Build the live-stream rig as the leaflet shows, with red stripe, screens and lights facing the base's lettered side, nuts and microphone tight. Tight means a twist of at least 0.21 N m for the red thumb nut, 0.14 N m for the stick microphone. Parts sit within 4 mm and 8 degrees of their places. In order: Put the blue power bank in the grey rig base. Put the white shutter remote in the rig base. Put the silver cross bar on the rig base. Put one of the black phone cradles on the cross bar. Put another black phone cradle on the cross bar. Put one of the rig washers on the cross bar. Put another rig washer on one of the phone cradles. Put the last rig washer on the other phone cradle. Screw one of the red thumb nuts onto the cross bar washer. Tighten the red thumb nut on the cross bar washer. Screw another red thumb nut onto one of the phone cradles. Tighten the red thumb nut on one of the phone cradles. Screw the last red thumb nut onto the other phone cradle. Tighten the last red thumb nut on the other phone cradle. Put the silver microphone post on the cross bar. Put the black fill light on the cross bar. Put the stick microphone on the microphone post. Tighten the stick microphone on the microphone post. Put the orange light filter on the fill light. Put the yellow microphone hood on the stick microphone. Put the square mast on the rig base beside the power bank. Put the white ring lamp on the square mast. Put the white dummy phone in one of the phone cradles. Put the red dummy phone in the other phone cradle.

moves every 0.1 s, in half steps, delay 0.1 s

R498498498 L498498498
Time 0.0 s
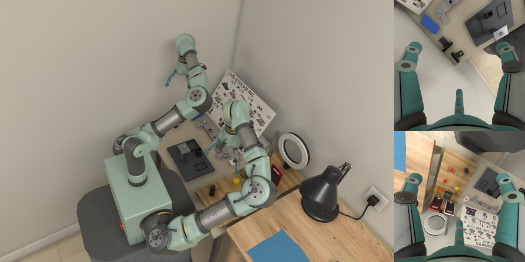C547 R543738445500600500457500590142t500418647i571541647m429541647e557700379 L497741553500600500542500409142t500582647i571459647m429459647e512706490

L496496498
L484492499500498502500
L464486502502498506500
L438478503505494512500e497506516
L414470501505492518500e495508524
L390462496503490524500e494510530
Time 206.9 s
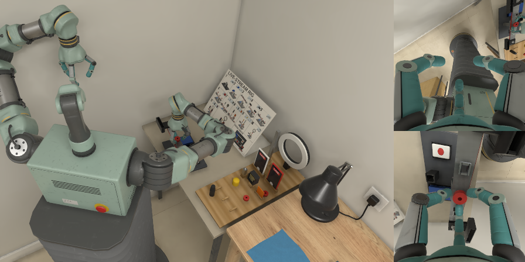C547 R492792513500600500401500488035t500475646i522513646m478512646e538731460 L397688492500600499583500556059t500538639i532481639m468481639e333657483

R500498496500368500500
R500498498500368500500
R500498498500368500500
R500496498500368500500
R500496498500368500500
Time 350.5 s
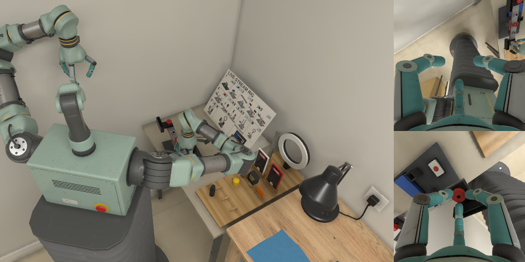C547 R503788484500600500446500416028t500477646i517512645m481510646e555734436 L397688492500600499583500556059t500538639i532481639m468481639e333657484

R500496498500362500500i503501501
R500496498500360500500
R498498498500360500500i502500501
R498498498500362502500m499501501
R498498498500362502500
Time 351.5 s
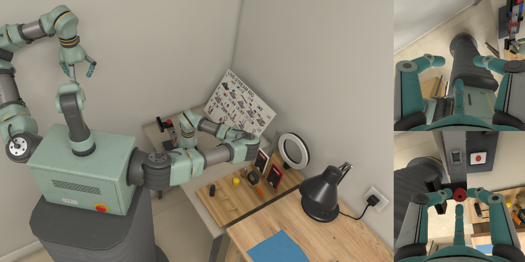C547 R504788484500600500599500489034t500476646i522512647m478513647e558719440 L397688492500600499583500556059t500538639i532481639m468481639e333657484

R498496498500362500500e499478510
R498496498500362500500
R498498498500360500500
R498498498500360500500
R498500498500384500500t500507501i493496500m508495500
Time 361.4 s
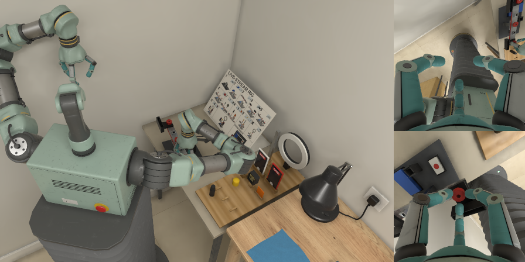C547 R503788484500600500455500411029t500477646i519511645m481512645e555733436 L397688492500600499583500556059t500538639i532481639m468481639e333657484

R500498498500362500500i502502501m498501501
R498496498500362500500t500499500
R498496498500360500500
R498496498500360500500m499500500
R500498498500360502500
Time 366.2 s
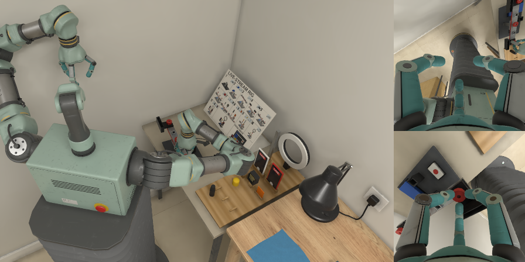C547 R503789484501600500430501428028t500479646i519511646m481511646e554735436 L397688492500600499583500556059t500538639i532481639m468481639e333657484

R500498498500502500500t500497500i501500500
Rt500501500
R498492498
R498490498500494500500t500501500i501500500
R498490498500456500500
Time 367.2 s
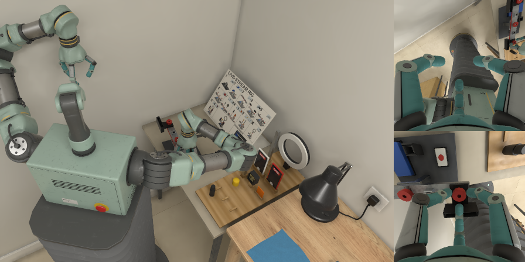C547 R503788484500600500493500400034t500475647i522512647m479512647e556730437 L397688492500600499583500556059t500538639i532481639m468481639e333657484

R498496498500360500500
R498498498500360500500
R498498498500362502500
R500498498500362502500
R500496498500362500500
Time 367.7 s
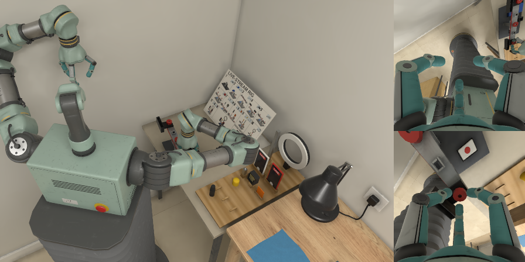C547 R503788484500600500581500442034t500475647i522512647m479512647e557723439 L397688492500600499583500556059t500538639i532481639m468481639e333657484

R500496498500360500500
R498496498500360500500
R498498498500360500500
R498498498500360500500
R500498496500362500500
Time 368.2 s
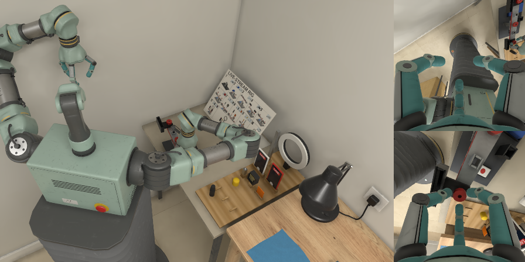C547 R503788484500600500592500539034t500475647i522512647m479512647e558716441 L397688492500600499583500556059t500538639i532481639m468481639e333657484

R500498498500362500500
R500498498500368500500t500505500i496498500m504498500
R498500498500406500500t500509500i492496500m507496500
R498502498500450500500t500504498i495497498m505497498
R498504498t500503500i497499500m503498500
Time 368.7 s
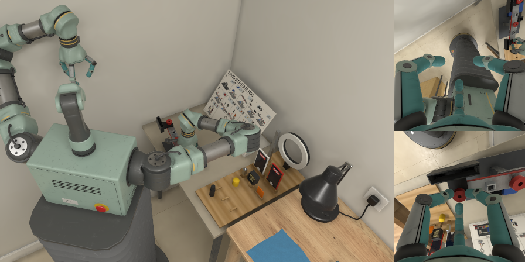C547 R504789484500600500528500596023t500481647i517510647m483510647e557710443 L397688492500600499583500556059t500538639i532481639m468481639e333657484

R498502498500504500500t500501500i499500500m501499500
R498500496500544500500t500504499i495497498m506497498
R498500496500588500500t500506498i493496497m508496497
R500500496500622500500m508495496
R500502496500638500500m507495497
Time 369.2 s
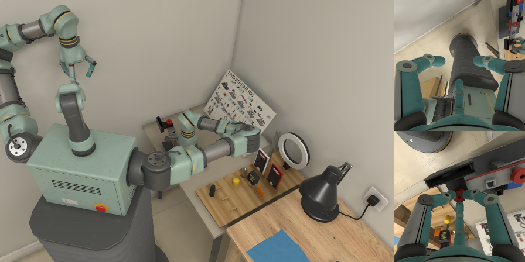C547 R504789484500600500551500586016t500485645i514507645m485510646e557711443 L397688492500600499583500556059t500538639i532481639m468481639e333657484

R498502496500642500500
R498502496500642500500
R498502496500642500500
R498502496500642500500
R498502496500642500500
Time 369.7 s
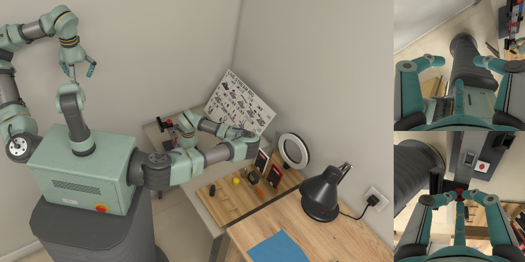C547 R504789484500600500600500502015t500486645i514507645m487510646e558717441 L397688492500600499583500556059t500538639i532481639m468481639e333657484

R498502496500642500500
R498502496500642500500
R498502496500642500500
R498502496500642500500
R498502496500642500500e489546491
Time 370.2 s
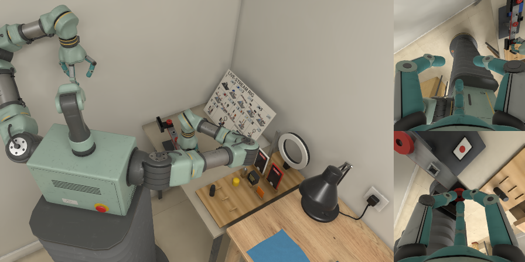C547 R504789484500600500554500416015t500486645i514507645m487510646e557724439 L397688492500600499583500556059t500538639i532481639m468481639e333657484

R498502496500642500500
R498502498500642500500
R498502498500644500500
R498502498500636500500
R498502498500598500500
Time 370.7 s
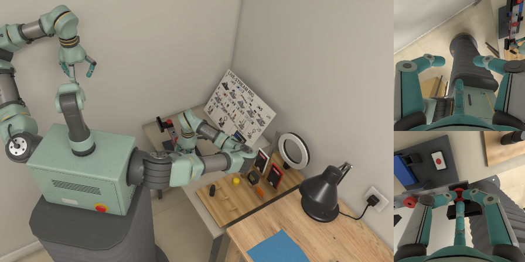C547 R503789484500600500456500410015t500486645i514507645m487510646e555732436 L397688492500600499583500556059t500538639i532481639m468481639e333657484

hold
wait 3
Rm504495497
Rt500499499i498500499m501497498
Rt500494501i503503501m496500500
R500502498500502500500t500491501i506505501m493502501
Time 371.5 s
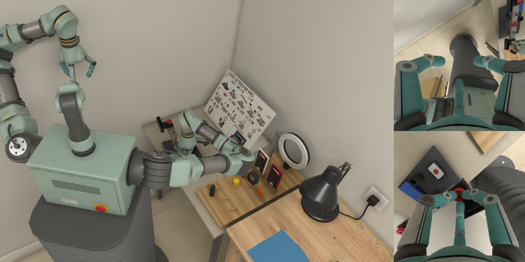C547 R503789484500600500430500428015t500485645i514506645m487510646e554735436 L397688492500600499583500556059t500538639i532481639m468481639e333657484

Rt500491502i507506502m492503502
Rt500492501m494503501
Rt500497501m498501501
R498492496t500500501
R498488496500494500500t500501500m499500500
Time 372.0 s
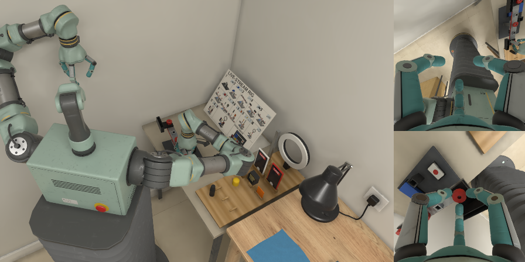C547 R504789484500600500430500429033t500475647i521512647m479512647e554736436 L397688492500600499583500556059t500538639i532481639m468481639e333657484

R498490498500458500500
R498494498500418500500
R500496498500386500500t500499500
R500496498500374500500
R500496498500372500500
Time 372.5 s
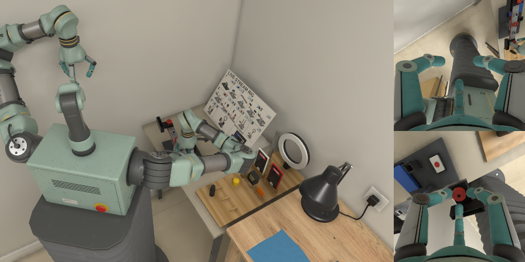C547 R503788484500600500461500408033t500475647i521512647m478512647e555732437 L397688492500600499583500556059t500538639i532481639m468481639e333657484

R498498498500372500500
R498498498500370500500
R500498498500370500500
R500498498500370500500
R500496498500370500500
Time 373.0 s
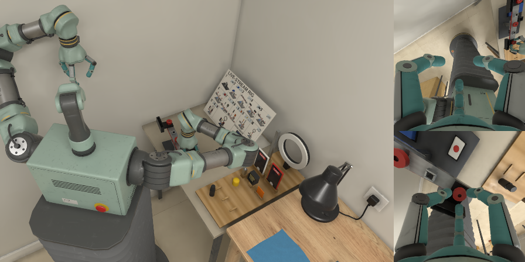C547 R503788484500600500552500415034t500475647i521512647m478512647e557724439 L397688492500600499583500556059t500538639i532481639m468481639e333657484

R498496498500370500500
R500496498500370500500
R498498496500372500500
R500498498500372500500
R498498498500370500500
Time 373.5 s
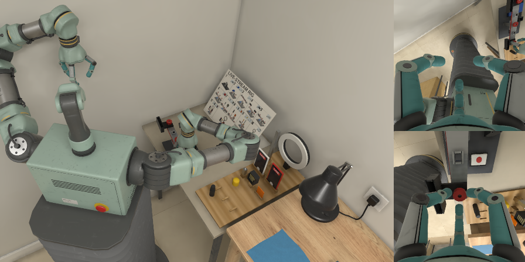C547 R503788484500600500600500493034t500475647i521512647m478512647e558718440 L397688492500600499583500556059t500538639i532481639m468481639e333657484

R498496498500370500500
R498496498500370500500
R500498498500370500500
R500498498500370500500
R500498498500370500500
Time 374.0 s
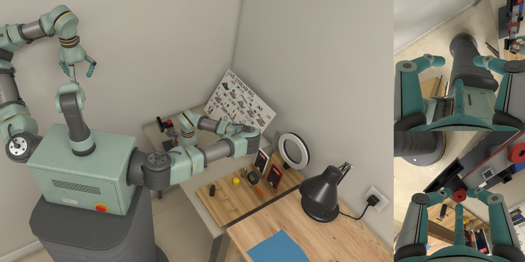C547 R503788484500600500564500577034t500475647i521512647m478512647e558712442 L397688492500600499583500556059t500538639i532481639m468481639e333657484

R498496498500370500500
R498498498500378500500t500505500i496498500m504498500e495480512
R498502498498414500500t500511500i495497500m510495500
R498506496500454500500t500508500i495497500m505498500
R500504498500484500500t500506500i495497500m506497500
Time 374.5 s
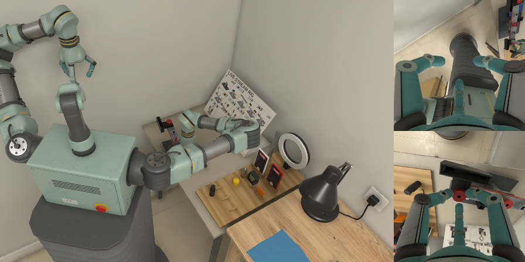C547 R503789484500600500480500598026t500480647i519511647m482510647e557707444 L397688492500600499583500556059t500538639i532481639m468481639e333657484

R498502496500502500500t500501499m502499499
R500502498500542500500t500504498i496497498m507496497
R498502498500584500500t500507497i493496496m510495495
R500502496500616500500m509495496
R498502496498628500500
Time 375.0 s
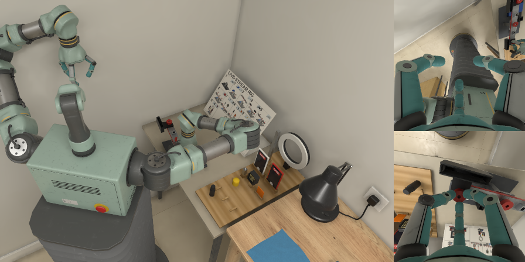C547 R503789484500600500492500600017t500484646i515507646m485509647e557708444 L397688492500600499583500556059t500538639i532481639m468481639e333657484

R498502494498632500500
R498502496500634500500
R498502496500634500500
R498502496500632500500
R498502496500632500500
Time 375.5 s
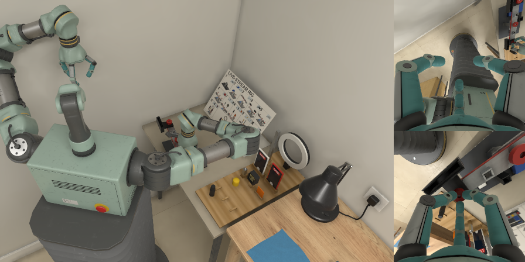C547 R504789484500600500575500566015t500486646i514507646m486510646e558713442 L397688492500600499583500556059t500538639i532481639m468481639e333657484

R498502496500632500500
R498502496500634500500
R498502496500634500500
R498502496500634500500
R498502496500632500500
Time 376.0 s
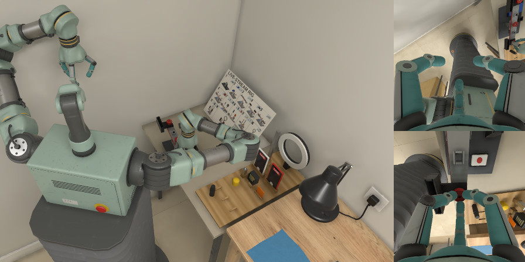C547 R504789484500600500597500477015t500486646i514507646m487510646e558719440 L397688492500600499583500556059t500538639i532481639m468481639e333657484

R498502496500632500500
R498502498500634500500
R498502498500634500500
R498502496500634500500e489544491
R498502496500634500500
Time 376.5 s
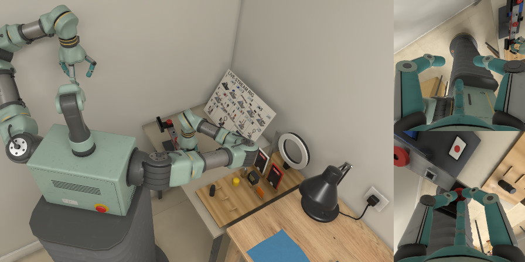C547 R503789484500600500538500407015t500487646i517504646m489511646e557726438 L397688492500600499583500556059t500538639i532481639m468481639e333657484

R498502496500634500500
R500502498500634500500
R500502496500626500500
R500502496498592500500
hold
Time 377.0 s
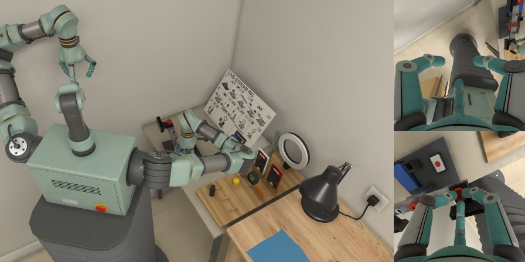C547 R503789484500600501447500415015t500486646i517504646m489511646e555734436 L397688492500600499583500556059t500538639i532481639m468481639e333657484

hold
hold
R500502496500504500500
hold
hold
Rt500502499i494500498m503494498
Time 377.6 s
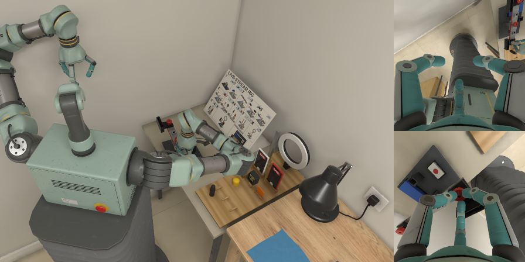C547 R503789484500600500431500428015t500486646i517505646m489511646e554735436 L397688492500600499583500556059t500538639i532481639m468481639e333657484

Rt500497500i498503499m498497499
Rt500492500i503506500m493500500
Rt500491501i505507501m491502501
Rt500490502m492503501
Rt500493502
Rt500498500m498500500
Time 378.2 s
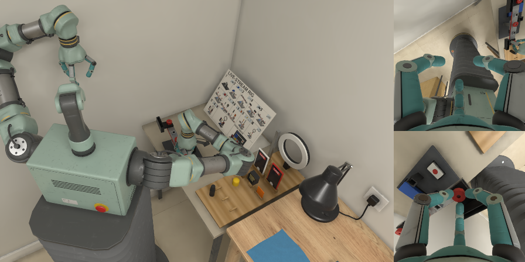C547 R503789484500600500430500428029t500477646i520511646m481512646e554736436 L397688492500600499583500556059t500538639i532481639m468481639e333657484

hold
Rt500501500
Rt500501500
R498496498
R498492498
R498490500500478500500t500499500i501501500m499501500
R498492498500440500500
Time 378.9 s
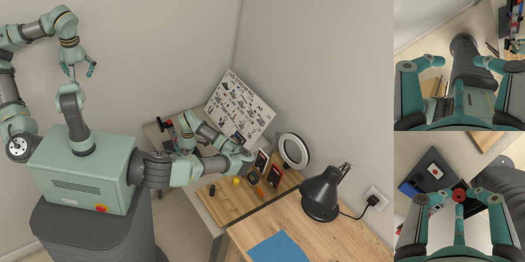C547 R503789484500600500430500429032t500476647i521512647m479512646e554736436 L397688492500600499583500556059t500538639i532481639m468481639e333657484

R500494498500404500500
R500496498500384500500
R500496498500378500500
R498498498500378500500
R498498498502378500500
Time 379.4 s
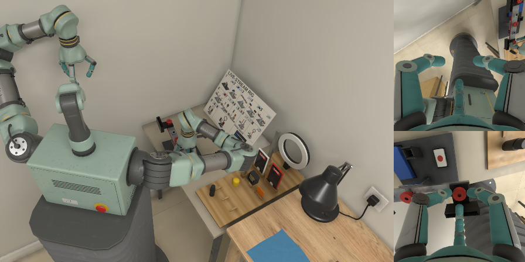C547 R503788484500600500485500401034t500475647i522513647m478513647e556730437 L397688492500600499583500556059t500538639i532481639m468481639e333657484

R498498498502376500500
R500496498500376500500
R500496498500376500500
R500496498500376500500
R500498498500376500500
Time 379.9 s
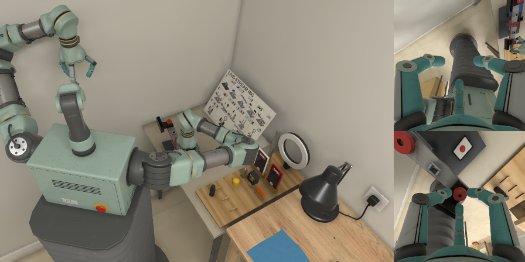C547 R503788484500600500569500427034t500475647i522513647m478513647e557723439 L397688492500600499583500556059t500538639i532481639m468481639e333657484

R500500498500398500500t500499500i501500500m499500500
R498506496500438500500
R498510498
R498510498
R500508498t500505500i495498500m504498500
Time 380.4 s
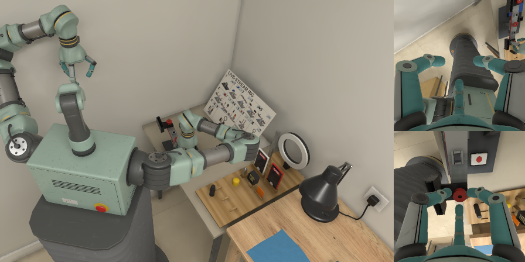C547 R503789484500600500598500482036t500474647i523513647m478513647e558719440 L397688492500600499583500556059t500538639i532481639m468481639e333657484

R500506498
R498504496500500500500t500505500i495497500m504498500
Rt500505500i495497500m504497500
Rt500505500i500499500m504497500
Rt500505498i493496497m506497497
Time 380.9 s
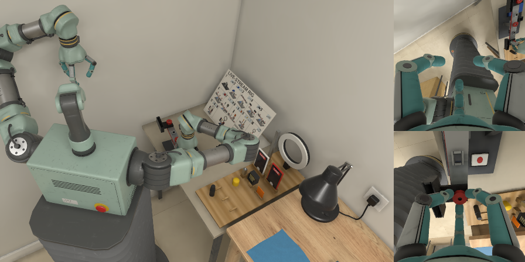C547 R503791484500600500599500483026t500480647i518511647m482511647e557720440 L397688492500600499583500556059t500538639i532481639m468481639e333657484

R500500498500510500500t500514492i480488488m518490489
R500500498500530500500t500523487i470482479m528484480
R500498498500550500500t500519490i474485483m523486485
R500496498500560500500m522487486
R500496500500564500500t500521489i470486481m523485484
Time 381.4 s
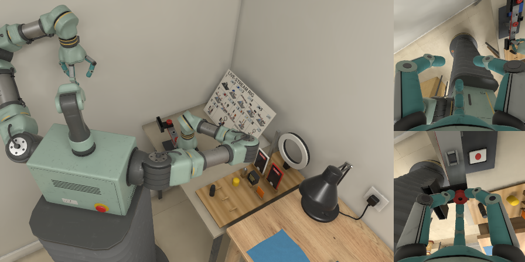C547 R503791484500600500594500465022t500482646i519508646m485510645e557721440 L397688492500600499583500556059t500538639i532481639m468481639e333657484

R500496500500564500500t500523486i466486477m525482481
R500496498500566500500t500524486i464487476m525479480
R500496498500564500500i464489477
R500496496500554500500i464492477m524475479
R500496496500534500500
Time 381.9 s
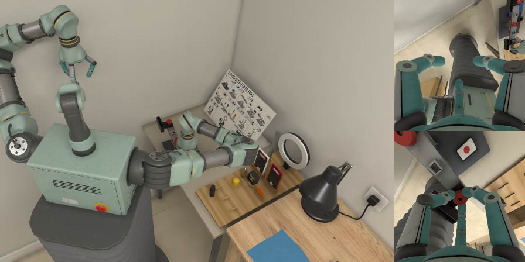C547 R503791484500600500568500427021t500483645i519503645m488514645e557724439 L397688492500600499583500556059t500538639i532481639m468481639e333657484

Ri463494477m522473479
Ri462495477
hold
Rt501523486i462496477m522472479
Rt501518491i469494483m520479484
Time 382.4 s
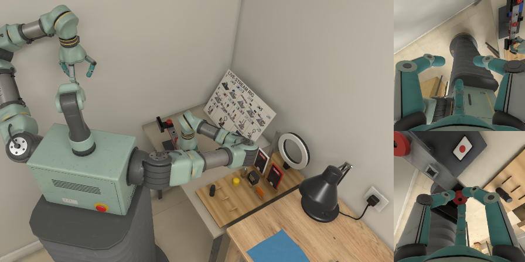C547 R503791484500600500560501420021t500483645i519504645m487514645e557725438 L397688492500600499583500556059t500538639i532481639m468481639e333657484

Rt500506497i490498496m507492496
Rt500499500i501500500m500501500
Rt500498500i501501500m498501500
Rt500498500i502502500m497501500
Rt500497500i502503500m496502500
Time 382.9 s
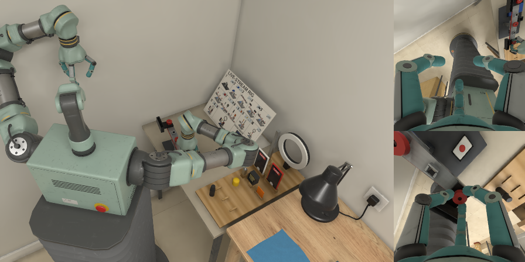C547 R503791484500600500560500420026t500479646i522503646m486515645e557725438 L397688492500600499583500556059t500538639i532481639m468481639e333657484

Rm497501500
Rm498501500
Rt500498500i500504500m497499500
Rt500498500i499505500m496498501
Ri499505500m496498501
Rm497498501
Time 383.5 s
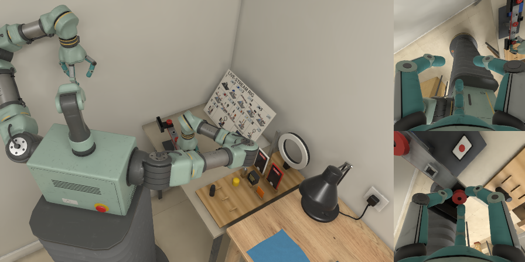C547 R503791484500600500560500420033t500476646i523509646m481515646e557725438 L397688492500600499583500556059t500538639i532481639m468481639e333657484

R498498498500492500500t500499500i500502500
R498498498500458500500
R498496498500418500500
R498496498500388500500
R498496498500384500500i500501500
